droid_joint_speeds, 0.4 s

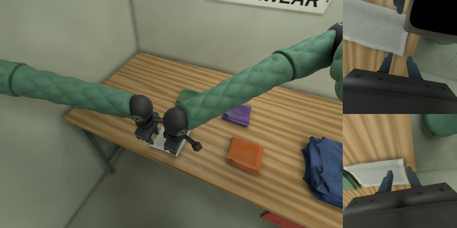R joints 93 28 -118 134 62 -73 47, 495 -18 895, 17 -1 -99, -89 42 -16, 39. L joints 88 42 -113 132 64 -66 -19, 540 75 895, 12 -13 -98, -90 41 -16, 39. Torso joints 737. Base. Head 0 48. Camera 142 1 1493, 66 0 -75, 0 -100 0

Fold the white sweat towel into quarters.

[-0.12, -0.04, -0.11, -0.13, -0.14, 0.10, 0.00, 0.65, -0.10, -0.04, -0.11, -0.12, -0.14, 0.12, -0.02, 0.65, -0.004, 0.000, 0.000, 0.000, 0.00, 0.00]
